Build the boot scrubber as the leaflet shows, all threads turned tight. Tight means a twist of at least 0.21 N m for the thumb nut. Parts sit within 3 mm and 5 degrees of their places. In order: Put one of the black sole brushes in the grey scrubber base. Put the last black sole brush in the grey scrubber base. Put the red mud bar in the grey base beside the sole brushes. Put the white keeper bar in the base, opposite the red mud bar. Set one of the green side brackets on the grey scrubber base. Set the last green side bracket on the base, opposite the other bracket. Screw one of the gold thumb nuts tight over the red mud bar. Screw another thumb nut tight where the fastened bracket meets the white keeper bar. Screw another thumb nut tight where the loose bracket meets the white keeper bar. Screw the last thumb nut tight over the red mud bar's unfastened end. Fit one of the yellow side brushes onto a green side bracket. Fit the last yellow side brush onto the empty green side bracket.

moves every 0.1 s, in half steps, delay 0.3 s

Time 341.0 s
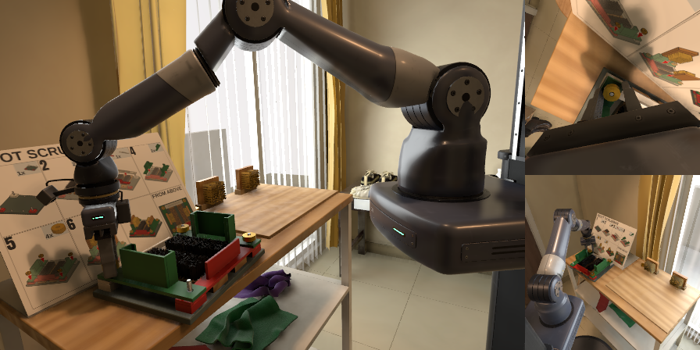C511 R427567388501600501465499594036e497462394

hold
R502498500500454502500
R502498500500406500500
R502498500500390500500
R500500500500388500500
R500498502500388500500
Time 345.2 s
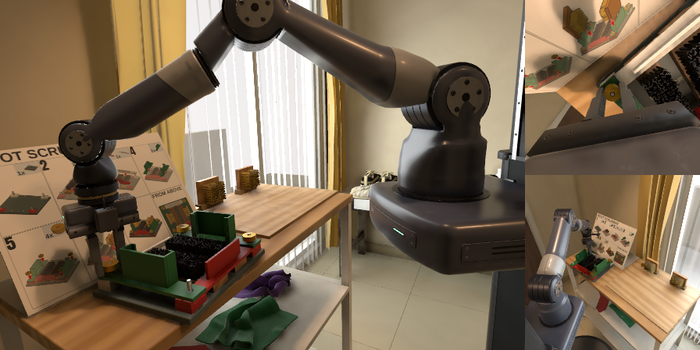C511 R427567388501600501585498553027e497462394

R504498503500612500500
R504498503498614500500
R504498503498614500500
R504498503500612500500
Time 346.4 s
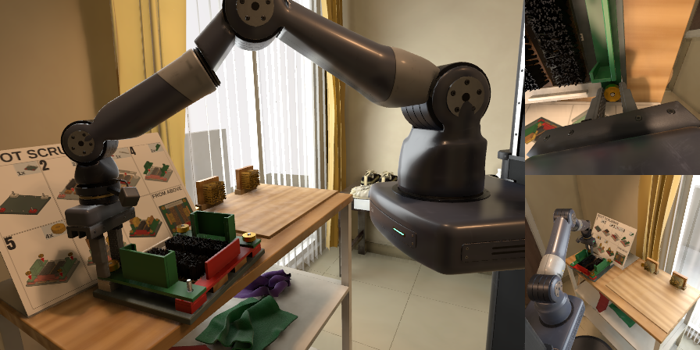C511 R427567388500600500463500407027e497462394

R502498502500610502500
R502498502500614502500
R502498502500612500500
R504498503500612500500
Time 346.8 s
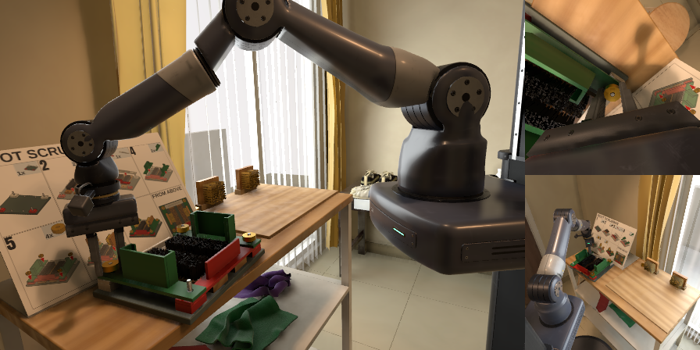C511 R427567388500600500406500465027e497462394

R504498503500612502500
R502498502500612502500
R502498500500606500510
R502498502500568500500
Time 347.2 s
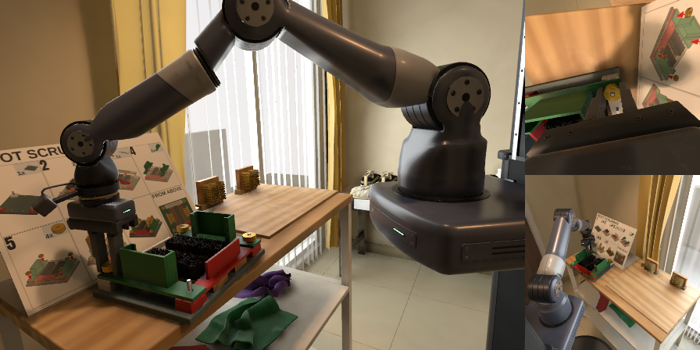C511 R427567388500600501417500555026e497462394

R502498502500526500500
hold
hold
hold
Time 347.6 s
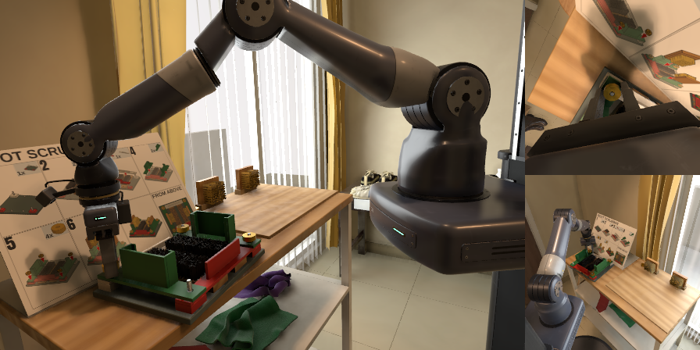C511 R428567388501600501463499593036e497462394

hold
R500500500500454502500
R500500500500408502500
R502498500500390500500
R502498500500390500500
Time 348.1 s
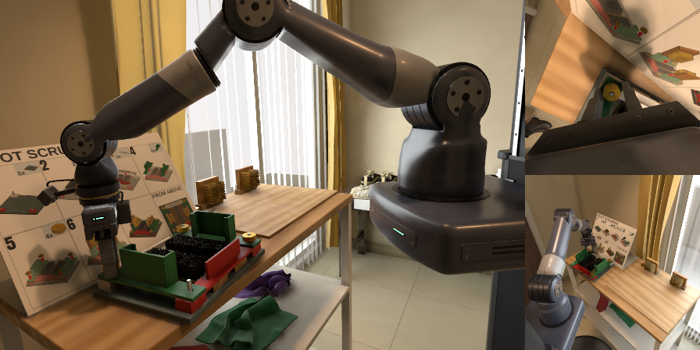C511 R427568388500600501452499588036e497462394

R502498500500388500500
R502498500500388500500
R502498502500386500500
R502498502500388500500
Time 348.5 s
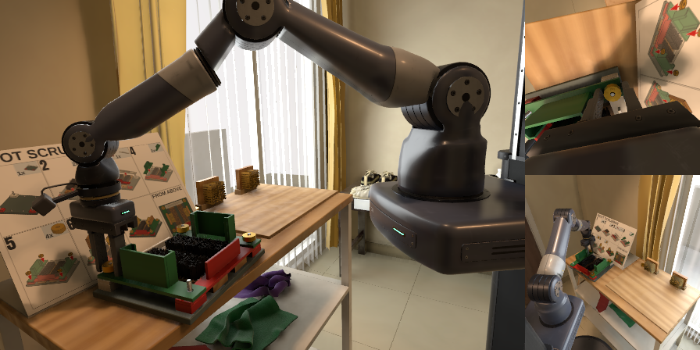C511 R427568388500600500403500525036e497462394

R502498500502388500500
R502498500502388500500
R502498500500388500500
R502498500500390500500
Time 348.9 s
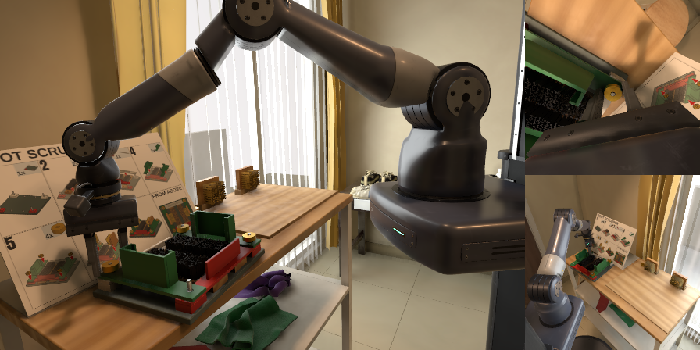C511 R427568388500600500417500445036e497462394

R502498500500386500500
R502498500500390500500
R502498502500388500500
R502498502500388500500
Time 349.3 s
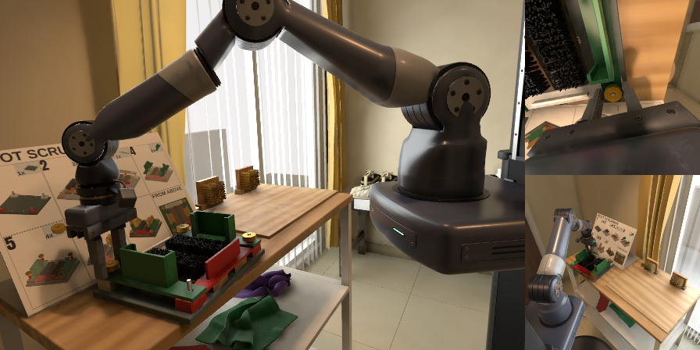C511 R428567388500600500475500403036e497462394

R502500502500388500500
R502500500502390500500
R502498500502388500500
R502498500500386500500
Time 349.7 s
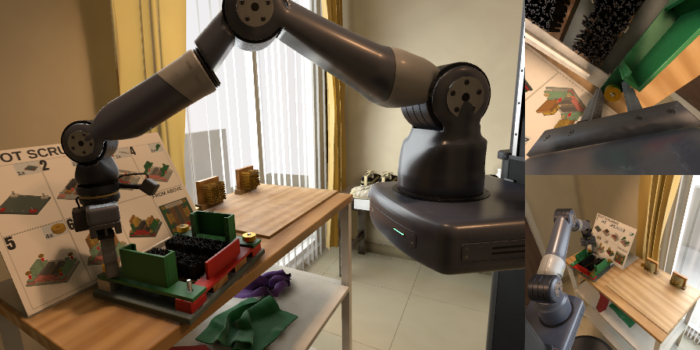C511 R428567388501600500564499423036e497462394

R502498502500390500500
R502498502500390500500
R502498500500388500500
R502500500500388500500
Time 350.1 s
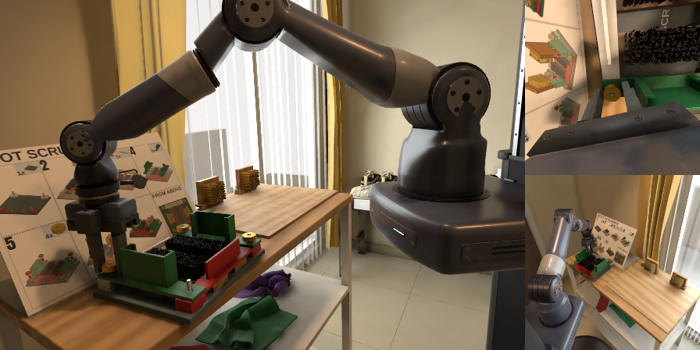C511 R428567388501600500600499496036e497462394

R502500500500388500500
R502498500500396500500
R502498500500434500500
R502498502500476500500
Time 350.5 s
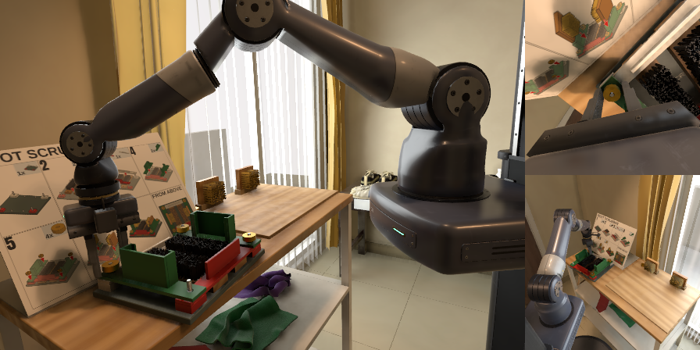C511 R428568388501600501577499564036e497463394

hold
R502498500500500502464
R502498500
hold
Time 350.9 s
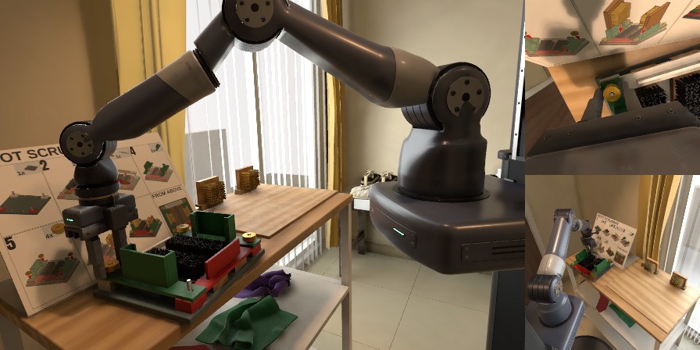C511 R428568388501600501546499589036e497463394

hold
R502498502500508500500
R502498502500546500500
R502498502500588500500
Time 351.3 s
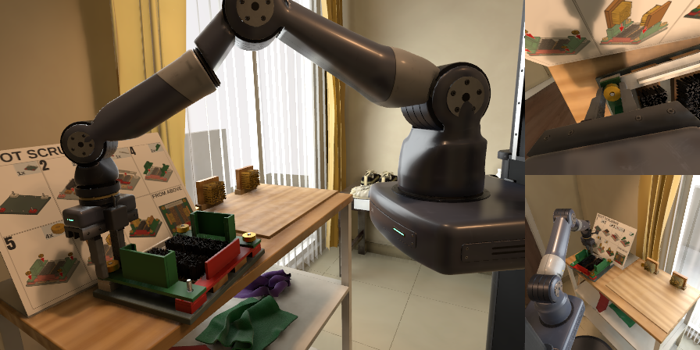C511 R428568387501600501546499589027e497462394

R502498502500608500500
R502498502500612500500
R501498504500614500500
R503498505500614500500
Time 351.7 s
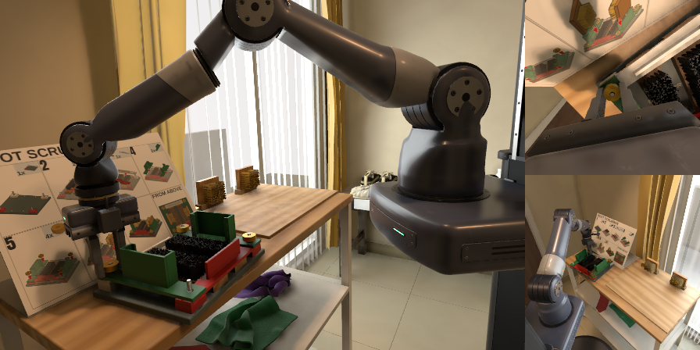C511 R427568387501600501585499553027e497462394

R503498505498614500500
R503498505498614500500
R503498505500614500500
R504498503500612500500
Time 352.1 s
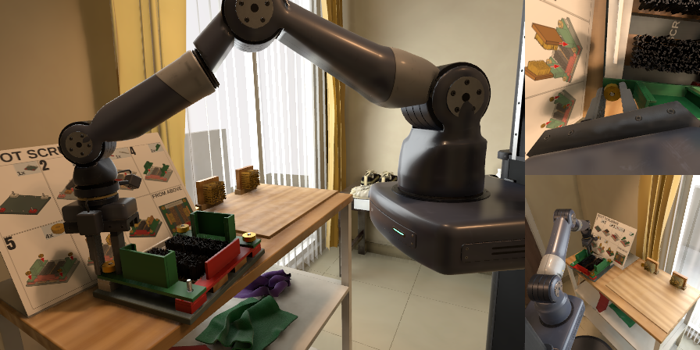C511 R427568387501600501599499483027e497463394

R504498503500614500500
R506498503500616500500
R506498503498614500500
R506498503498612500500
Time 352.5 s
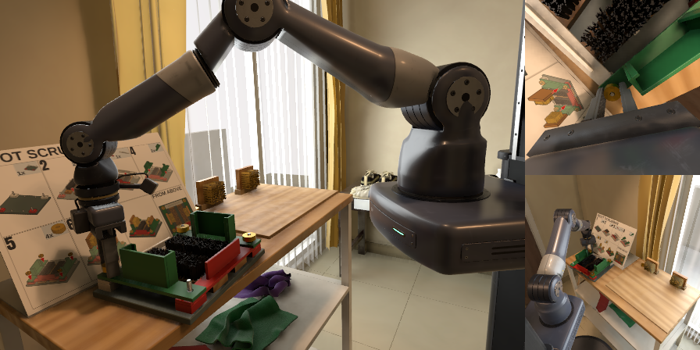C511 R427568387500600500554500416027e497462394

R504498503498612498500
R504498503498612500500
R504498501500614500500
R504498501500614500500
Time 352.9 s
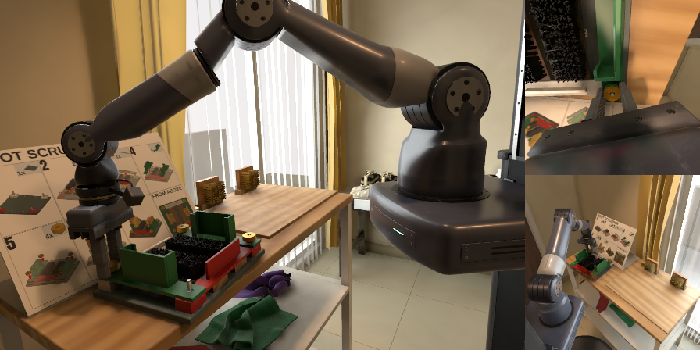C511 R427568388500600500463500407027e497462394

R504498501498612500500
R504498501498612502500
R504498501500614502500
R502498500500612500500
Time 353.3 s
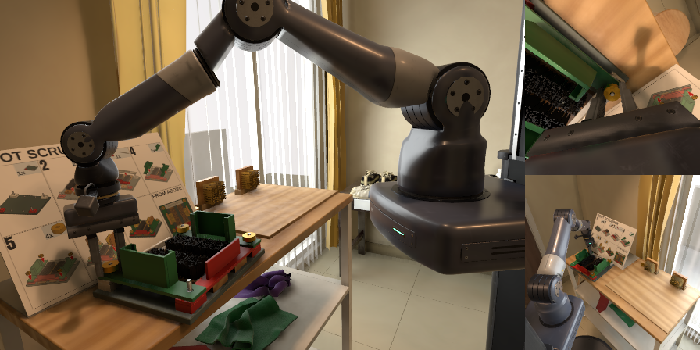C511 R427568388500600500406500465027e497462394

R502500500500614502500
R502500500500612502500
R502500500500612502500
R502500500500606502510
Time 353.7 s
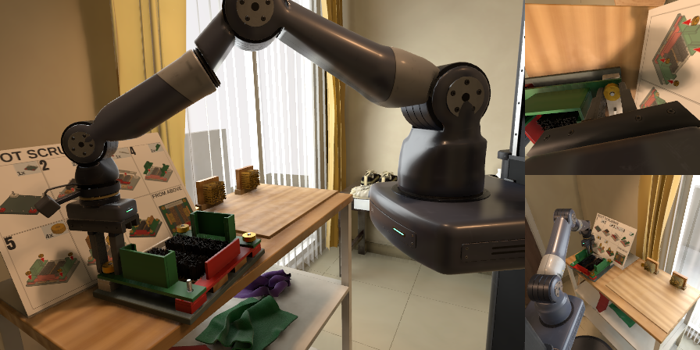C511 R427568388500600501412500547026e497462394

R500500500500568502500
R500500500500528502500
hold
hold
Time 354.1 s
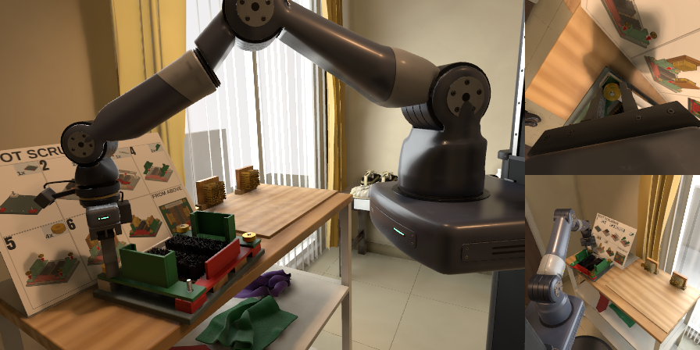C511 R428568388501600501462499593036e497462394

hold
R500500500500500500500
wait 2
R502500500500454502500
R502500500500406502500
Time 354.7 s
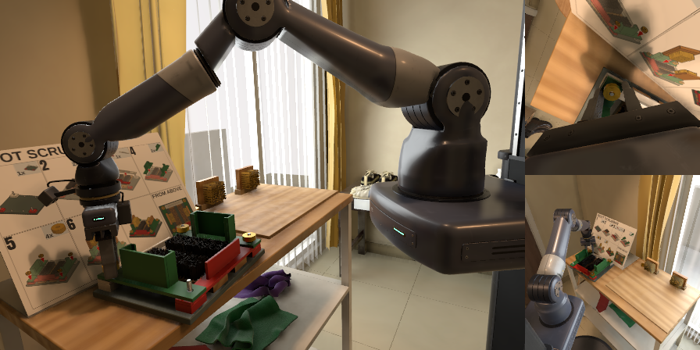C511 R428568388501600501465499594036e497462394

R502500502502390500500
R504500503502388500500
R502500502500390500500
R502500502500388500500
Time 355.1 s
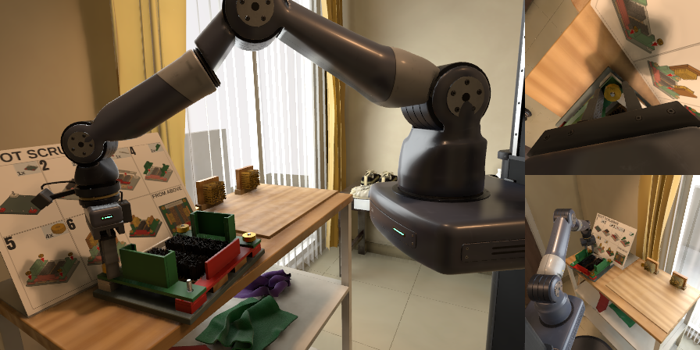C511 R427568387500600501436500577036e497462394

R502500502500388500500
R502500502500388500500
R501500504500386500500
R502500502502388502500
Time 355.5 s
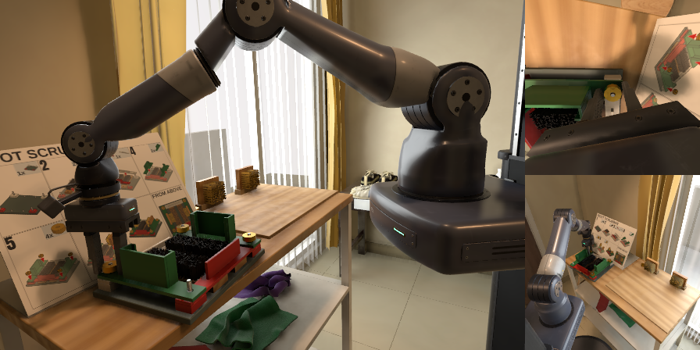C511 R427568387500600500400500504036e497462394

R502500502502388502500
R500500502500388500500
R499500504500386500500
R500500502500388500500
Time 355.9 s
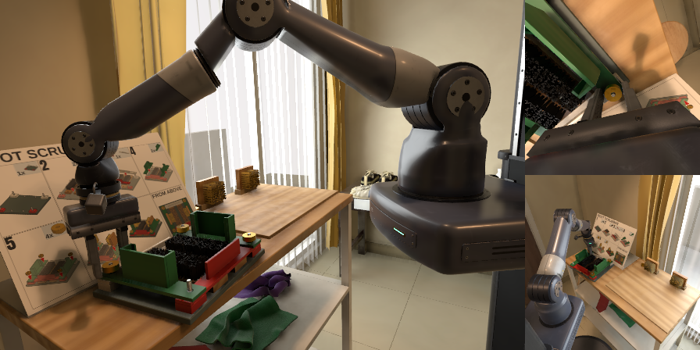C511 R428568388500600500430500429036e497462394

R502500500500390500500
R500500500500390500500
R502500500500386500500
R502500498500388500500
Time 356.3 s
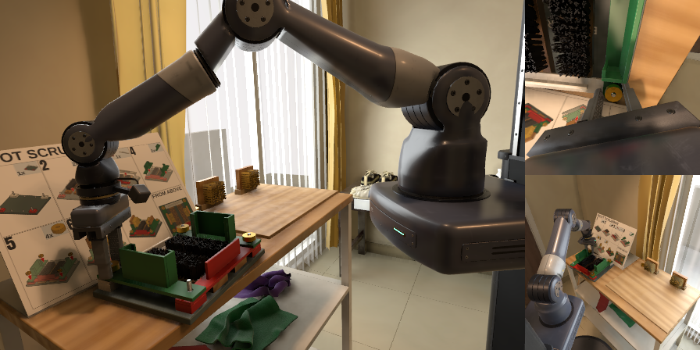C511 R428568388501600500507500400036e497463394

R502500498500388500500
R502500500500386500500
R502500500500386500500
R502500500500388500500
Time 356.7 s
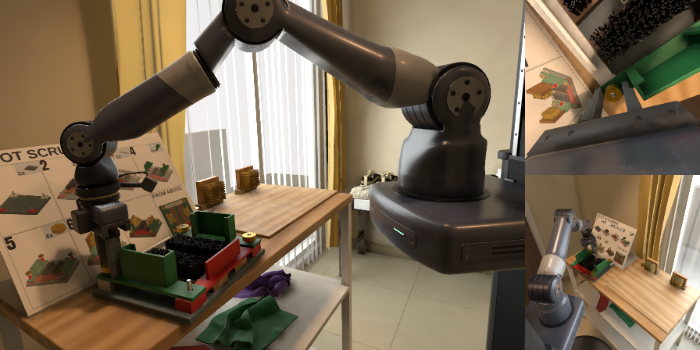C511 R428568388501600501584499446036e497463394

R502500498500388500500
R502500498500390498500
R504500501500388498500
R504500501500396500500
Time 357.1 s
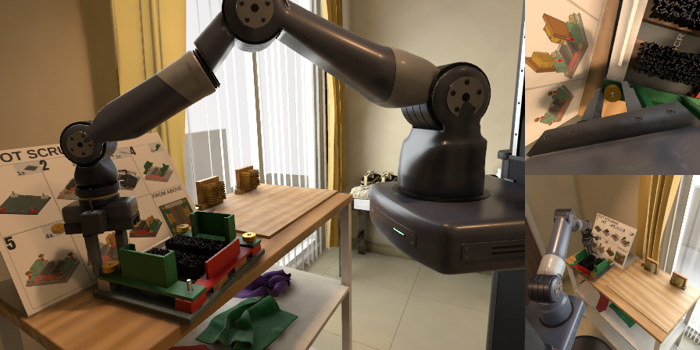C511 R427568388501600501599499517036e497463394

R504500501500436500500
R502500500500474500500
hold
R502500500500500500464
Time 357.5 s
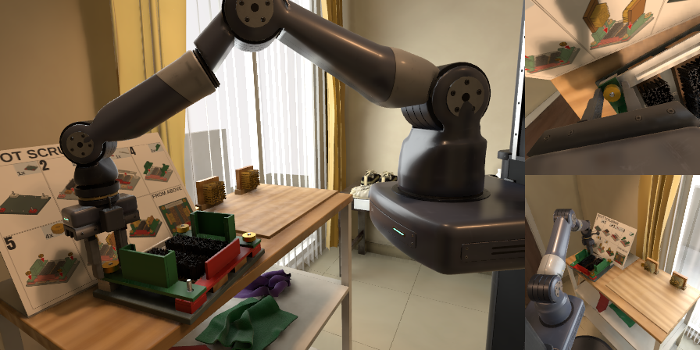C511 R427568388500600501550499586036e497462394

hold
R502500502500502500500
hold
R502500502500508500500
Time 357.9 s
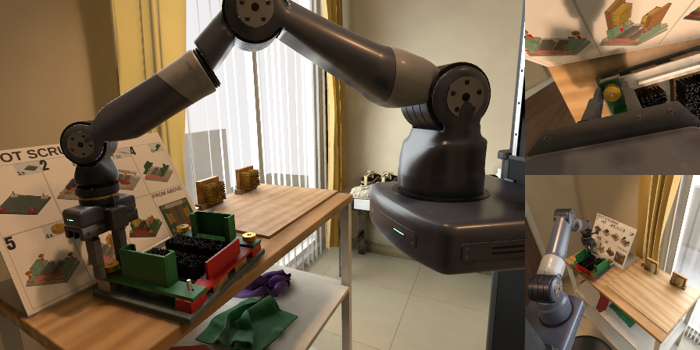C511 R427568388500600501546499589029e497462394

R502500502500546500500
R502500502500586500500
R502500502500604500500
R502500502500608500500
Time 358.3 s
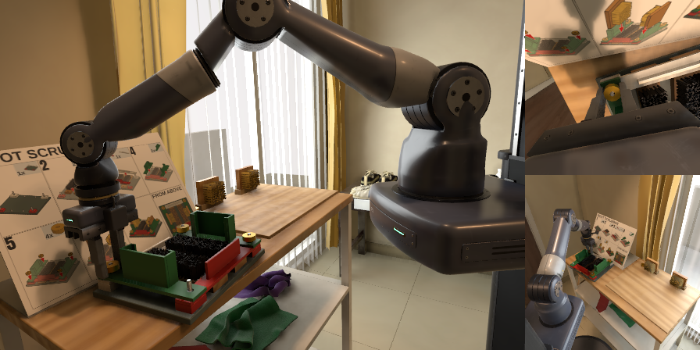C511 R427568388501600501551499586027e497462394

R504500503500608500500
R504500503500606500500
R504500503500606500500
R504500503500608500500
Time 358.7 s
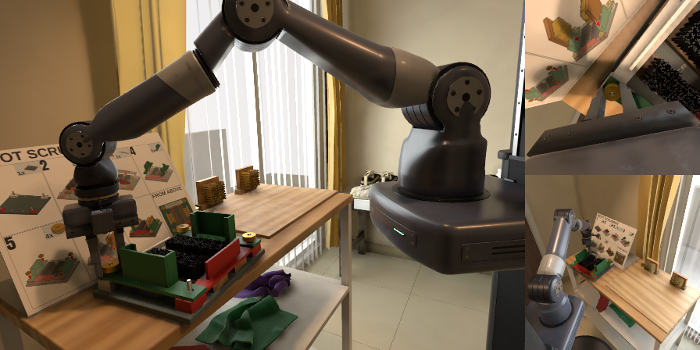C511 R427568387501600501596499527027e497463394

R504500503500608500500
R504500503500606500500
R504500503498608500500
R504500503498608500500
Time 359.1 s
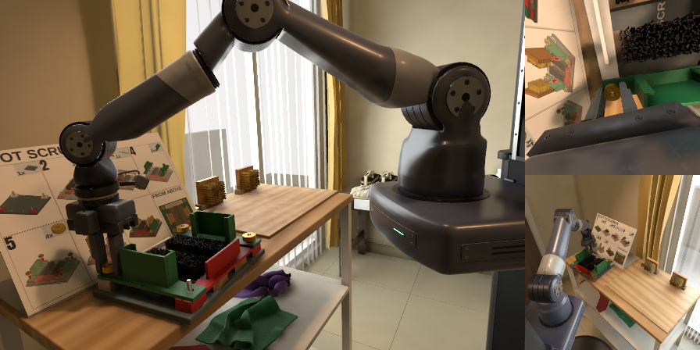C511 R427568387501600500591499459027e497463394

R504500503498608500500
R504500503498606500500
R504500503498608500500
R504500503498610500500
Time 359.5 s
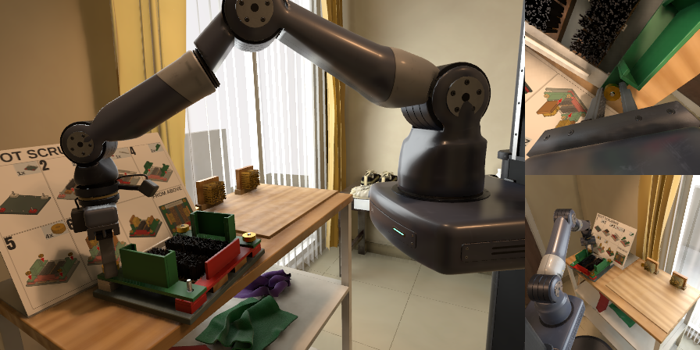C511 R427568388500600500526500403027e497462394

R504500501498608500500
R504500501498608500500
R504500501498608500500
R504500501500608502500
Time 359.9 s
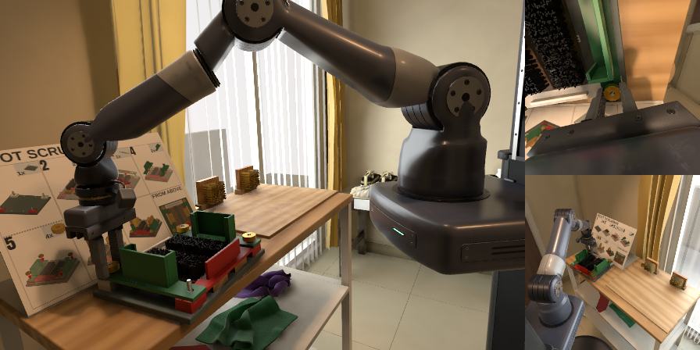C511 R427568388500600500458500409027e497462394

R504500501500606502500
R504502501500600502500
R502502500498564502500
hold
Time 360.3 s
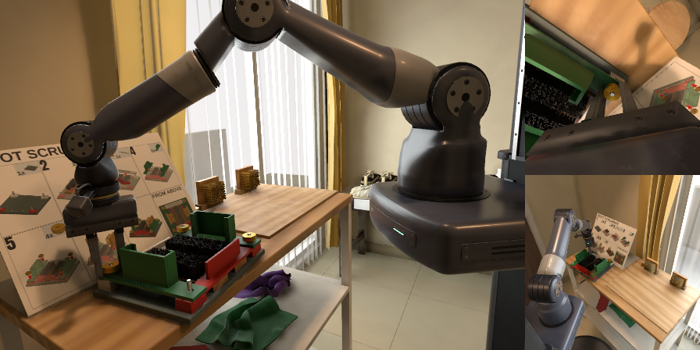C511 R427568388500600501403501477027e497462394

R502502500500508500500
hold
hold
R502502500500502500510
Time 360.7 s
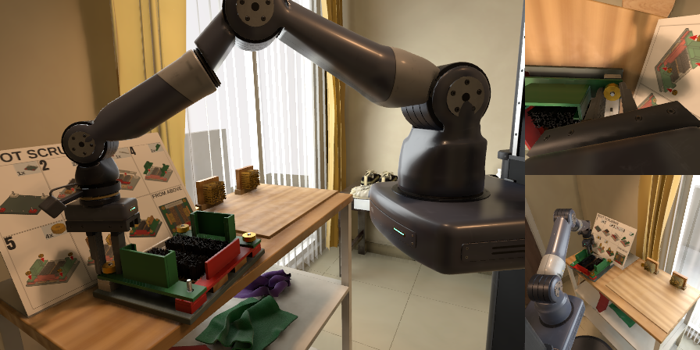C511 R427568388500600500401500513027e497462394

R502502500500502500509
hold
hold
hold
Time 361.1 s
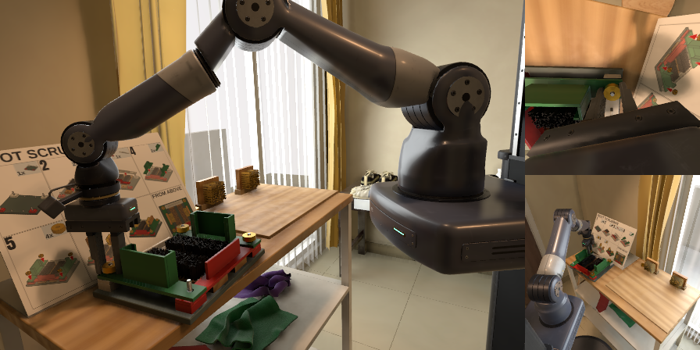C511 R427568388500600501401500513028e497462394

hold
R504486501
R505470505
R512456530500492502500
R522454556500480502500
